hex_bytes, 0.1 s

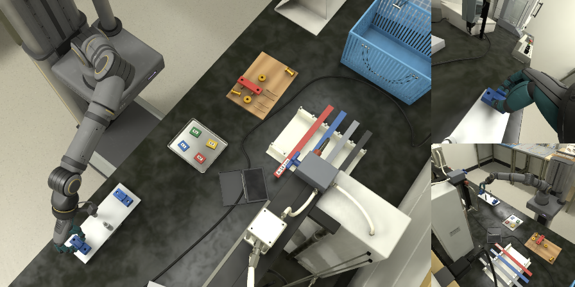R -385 1195 174, 27 94 -21, -61 0 -79, 21, tips 13 22 105, 18 55 105, 4 55 105. Base. Camera 1222, 0 93 37, 100 0 0

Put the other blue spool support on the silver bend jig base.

804801807800800800ED7800800800800800800800800800800800800
